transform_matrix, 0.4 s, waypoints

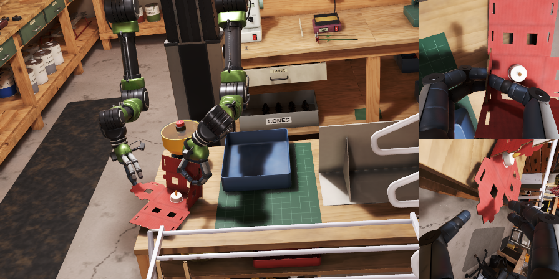R 619 -89 54, 64 50 -58, 46 36 81, 60, tips 0 -39 145, 12 38 147, -12 38 147. L 697 139 87, 36 -15 -92, -29 -96 4, 0, tips 0 5 129, 12 -10 127, -12 -7 130. Base. Camera 2152 609 1078, -85 -23 -48, -19 97 -13
right matrix: -0.615 0.462 0.639 0.619 0.789 0.358 0.500 -0.089 0.002 0.812 -0.584 0.054; gripper: 0.060; thumb: 0.000 -0.039 0.145; index: 0.012 0.038 0.147; middle: -0.012 0.038 0.147
left matrix: 0.886 -0.293 0.360 0.697 -0.257 -0.955 -0.146 0.139 0.386 0.037 -0.922 0.087; gripper: 0.000; thumb: 0.000 0.005 0.129; index: 0.012 -0.010 0.127; middle: -0.012 -0.007 0.130
base: 0.000 0.000 0.000

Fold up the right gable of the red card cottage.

right matrix: -0.516 0.510 0.688 0.614 0.856 0.306 0.416 -0.092 0.002 0.804 -0.594 0.048; thumb: 0.000 -0.040 0.145
left matrix: 0.887 -0.295 0.356 0.697 -0.257 -0.954 -0.153 0.138 0.385 0.044 -0.922 0.082; thumb: 0.000 -0.004 0.123; index: 0.012 0.000 0.121; middle: -0.012 0.006 0.121
